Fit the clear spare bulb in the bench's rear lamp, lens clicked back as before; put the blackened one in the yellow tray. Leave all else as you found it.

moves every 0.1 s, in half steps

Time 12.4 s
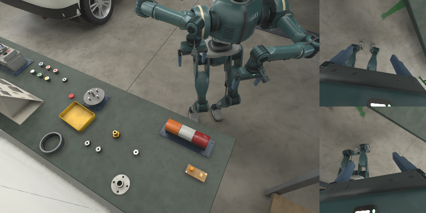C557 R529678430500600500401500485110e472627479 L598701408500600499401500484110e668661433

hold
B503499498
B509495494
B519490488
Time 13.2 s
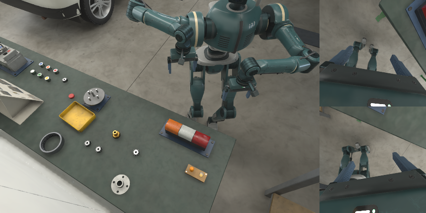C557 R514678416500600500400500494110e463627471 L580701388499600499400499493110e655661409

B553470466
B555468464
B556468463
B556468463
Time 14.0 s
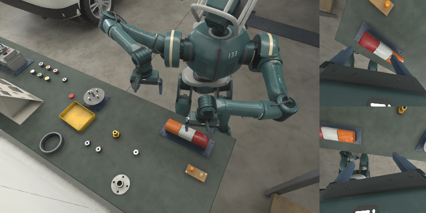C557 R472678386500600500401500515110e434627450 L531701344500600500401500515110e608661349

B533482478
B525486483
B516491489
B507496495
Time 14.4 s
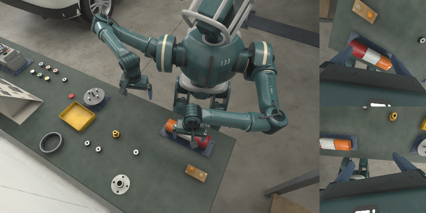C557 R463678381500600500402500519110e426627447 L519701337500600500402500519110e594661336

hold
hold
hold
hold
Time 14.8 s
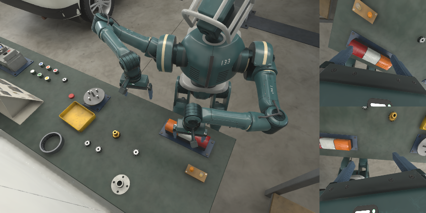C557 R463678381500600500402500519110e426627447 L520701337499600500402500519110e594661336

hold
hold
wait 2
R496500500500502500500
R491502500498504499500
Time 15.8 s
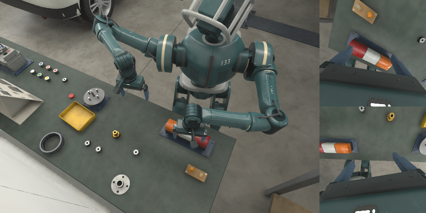C557 R458680381503600497404504527110e425632450 L520701337499600500402499519110e594661336

R476512498497512494500e490532517
R478516499495512493500e490538517
R479518497496510491500e488544514
R480522496499510490500e487546507
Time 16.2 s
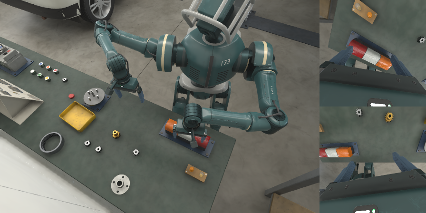C557 R453683381510599493407512535110e422641453 L520701337499600500402499519110e594661336

R483526490498508492500e488546500
R488528489498506492500e488548500
R492528486499504490500e489550491
R497530480500502491500e486550483
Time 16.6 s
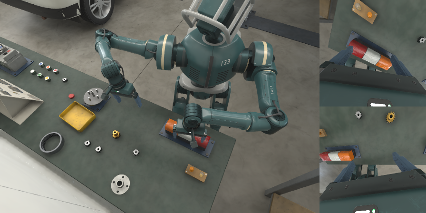C557 R451690378517598492410519539110e420651453 L520701337499600500402499519110e594661336

R503532479501500494500e488544473
R506530476500498496500e488538468
R510528474501496498500
R511526472502494501500
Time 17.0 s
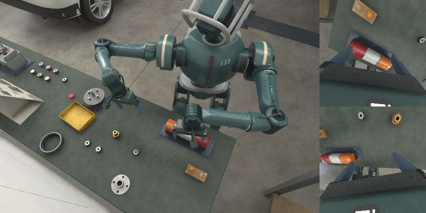C557 R452697372520598493410521537110e417660446 L520701337499600500402499519110e594661336

R514524471503492504500
R514520471502492505500
R511516472503492506500
R510514474502492508500e499506456
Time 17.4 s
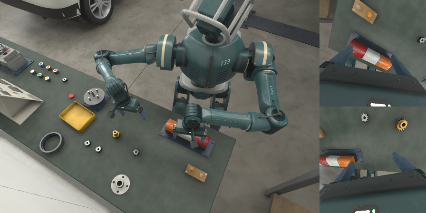C557 R455701366517599497407517532110e417669434 L520701337499600500402500519110e594661336

R509512475501492510500e498474467
R505506478502494513500
R503506481502494513500
R500506484500494512500e499480477
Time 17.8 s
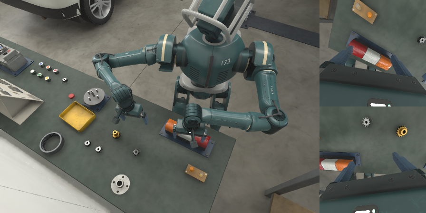C557 R456703361508600499404507527110e417666426 L520701337499600500402500519110e594661336

R498502487500496512500
R499498490501496510500
R498502492501498507500
R498500492500498504500
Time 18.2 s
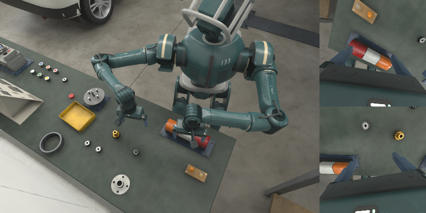C557 R455703359501600500403501525110e418663422 L520701337499600500402500519110e594661336

R499500497501498503500
hold
R500500500
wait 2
L501504507500484500468e504480500
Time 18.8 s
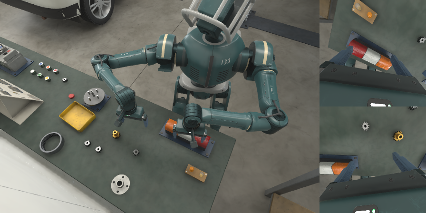C557 R455703359500600500403500524110e418664421 L520701337499600500402499517110e594661336

L501508514500468500500
L500510516500464500500
L500512516500464500500
L502512517500464500500
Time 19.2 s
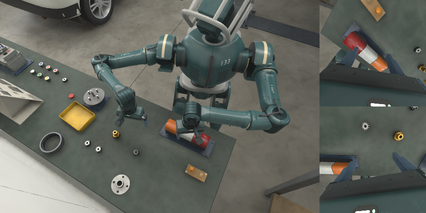C557 R455703359500600500403500524110e418664421 L520703341500600499401500490078e595659336

L501510519500464500500
L501510519500464500500
L500512516500464500500
L500512516500464500500
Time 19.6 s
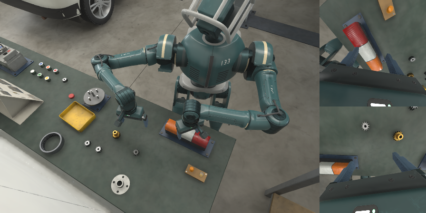C557 R455703359500600500403500524110e418664421 L520706345500600499407499462078e595660336

L502510517500464500500
L502510517500464500500
L500512516500464500500
L499512518501464498500
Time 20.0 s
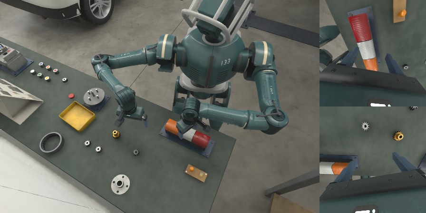C557 R456703359500600500403500524110e418664421 L520708349500600499422500438078e595661336

L501510519501464498500
L502510517500464500500
L502512517500464500500
L502512517500468500500
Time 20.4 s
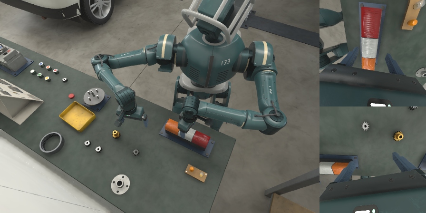C557 R456703359500600500403500524110e418664421 L521711353500600500442500419078e594663336

L500510516500474500500
L500508512500482500500
L500506509
L500502504500498500500
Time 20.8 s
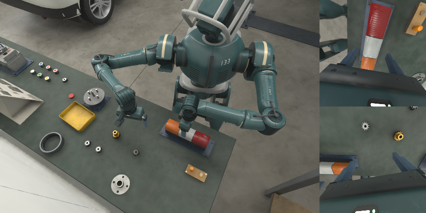C557 R455703359500600500403500524110e418664421 L521712355500600500451500413078e593664336

L501500503
hold
hold
hold
L500516500502500501500
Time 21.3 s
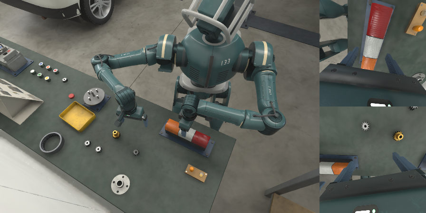C557 R455703359500600500403500524110e418664421 L521713355500600500451500413078e593664336

L500534500
L502552501
L502560501
L499556502
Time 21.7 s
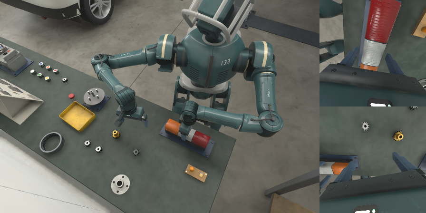C557 R455703359500600500403500524110e418664421 L521723355500600501451501413078e594669336

L500544500
L500526500
L500510500
hold
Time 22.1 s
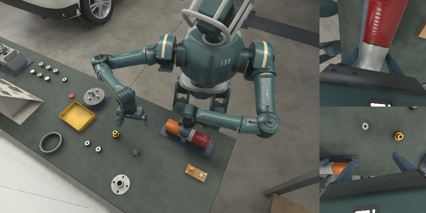C557 R455703359500600500403500524110e418664421 L521729355500600501451500413078e594672337

hold
L500500500500500500460
L500500500500500500460
L500500500500500500460
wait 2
L500500500500500500460
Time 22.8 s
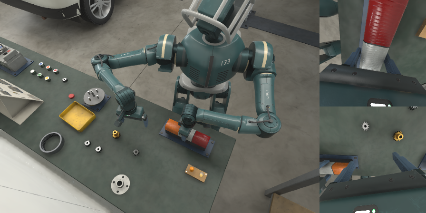C557 R455703359500600500403500524110e418664421 L521729355500600501451500413061e594673337

L500500500500500500460
L500500500500500500460
L500500500500500500490
L500500500500500500490
L500500500500500500490
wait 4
R500500500500500500460 L500490500
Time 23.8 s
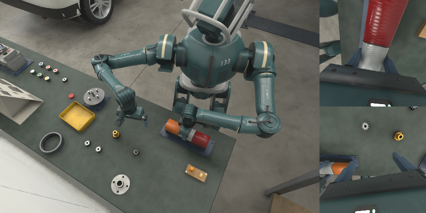C557 R455703359500600500403500524110e418664421 L521729355500600500451500413057e594672337

R500500500500500500460 L500480500
R500500500500500500460 L500466500
R500500500500500500460 L502462501
R500500500500500500460 L505442496
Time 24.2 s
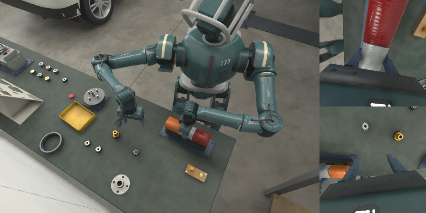C557 R455703359500600500403500524075e418664421 L521722355500600500451500413057e594669336

R502500501500500500460 L515430490
R515502502500500500464 L546448475
R531506501 L578478459
R555510503 L592496450
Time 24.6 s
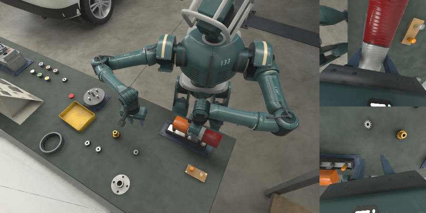C557 R459704359500600500403500524044e418664419 L531713350500600500451500413057e605664335

R575516505 L592500450
R587518507 L592502450
R594520508 L592502450
R596520508e524506431 L592502450
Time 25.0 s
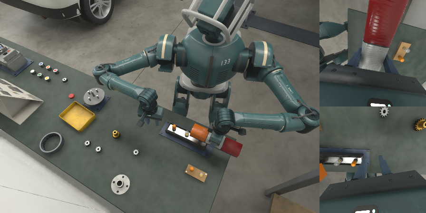C557 R480708360500600500403500524035e422667407 L554713337500600500451500413057e627665338

R595520507 L593502448
R595518507 L592502450502500501500
R592518507 L590502449
R580516508 L592502450e566496539
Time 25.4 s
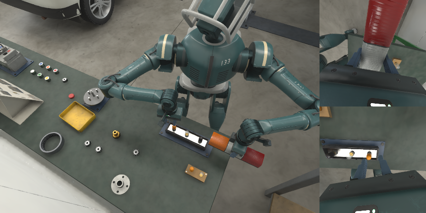C557 R501713361499600500403499524035e431669389 L575714326499600501451500413057e645665345

R562512504499502497500 L589502451e561490538
R539508503 L583500452
R518504501500500500500 L576500458
R507500499 L553498470
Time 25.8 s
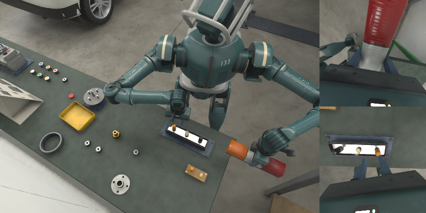C557 R509714362499600500403499525035e438671382 L592714316499600501451501413057e657664353

L532502483
L514500492
hold
hold
L500500500
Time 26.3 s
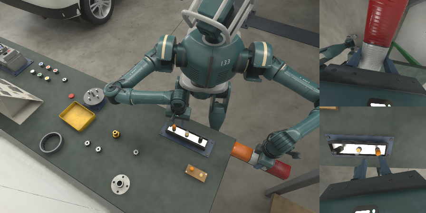C557 R509714362500600500403500525035e438671381 L595714314500600501451501413057e659664355

R503500499
R513500493
R528502483
R548504472
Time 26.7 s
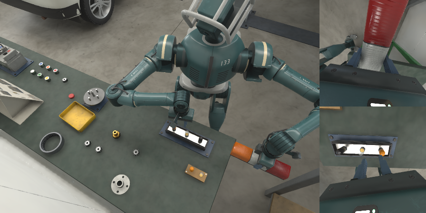C557 R513715359500600500403500525035e441671379 L595714314500600501451500413057e659664355

R565504461
R578504454
R583506452
R576514458499500497500
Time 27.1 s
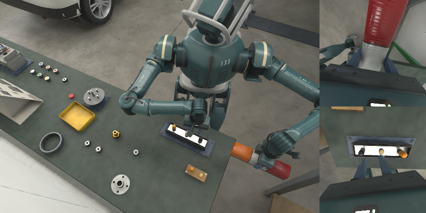C557 R531716349499600500403499525035e457671367 L595714314500600501451501413057e659664355

R562524463 L500498500
R535536478
R513544493
R500544500
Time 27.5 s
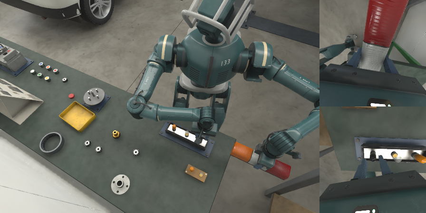C557 R537725345500600500403500525035e465675363 L595714314499600501451500413057e659664355

R500538500
R500524500
R500510500
hold
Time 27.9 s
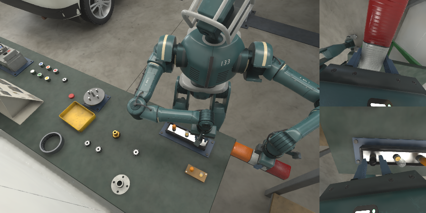C557 R537729345500600500403500525035e465678364 L595714314499600501451500413057e659664355

hold
R500500500500500500493
hold
hold
R500500500500500500493
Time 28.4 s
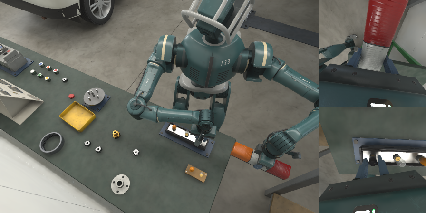C557 R537729345500600500403500525028e465678364 L595714314499600501451500413057e659664355

hold
R500500500500500500493
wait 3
R502500501500500500493
R502500501500500500504
hold
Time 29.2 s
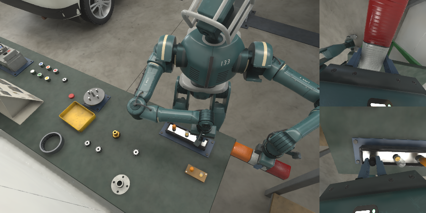C557 R537729345500600500403500525019e465678364 L595714314500600501451501413057e659664355

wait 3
R500490500
R500478500
R499464502
R496456503
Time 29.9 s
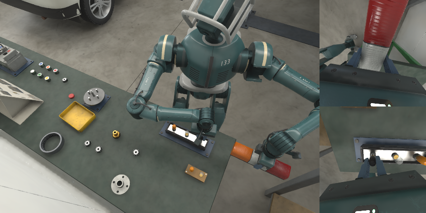C557 R537724345500600500403500525019e465676364 L595714314499600501451500413057e659664355

R479442504500502500500
R456436510500504500500
R430456516500510500500
R410482521502516501500
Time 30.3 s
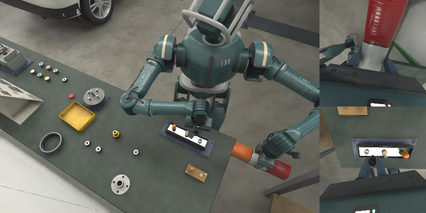C557 R528712347501600499404501529019e456670367 L595714314499600501451500413057e659664355

R400496524502518501500
R397502525502520501500
R400502524500520500500
R401502523500518500500
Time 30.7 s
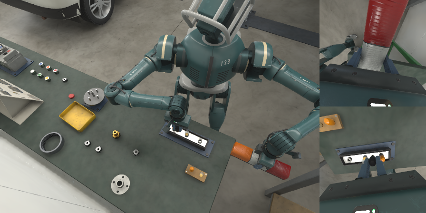C557 R508712352501600500409501541019e437670382 L595714314499600501451500413057e659664355

R401502523501518503500
R400502524501518503500
R400502524502518501500
R401502523502518501500
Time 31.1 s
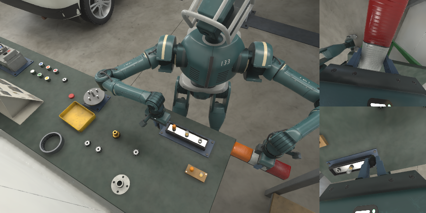C557 R482712359501600500416500555019e423669403 L595714314499600501451500413057e659664355

R399502522500520500500
R401502523500520500500
R401502523500518500500
R398502523501518503500
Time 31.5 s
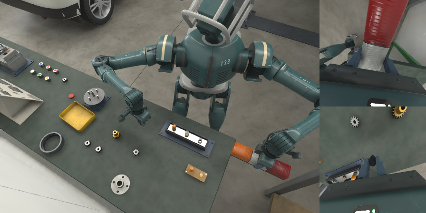C557 R460713364501600500425501566019e417667425 L595714314499600501451500413057e659664355

R400502524501518503500
R401502523500518500500
R399502522500518500500
R399502522500520500500
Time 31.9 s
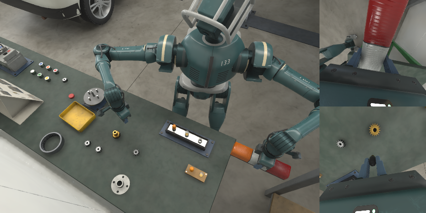C557 R437713370501600500435500576019e417663441 L595714314499600501451500413057e659664355

R399500522499520502500
R399500522501518503500
R399502522502518501500
R398502523500518500500
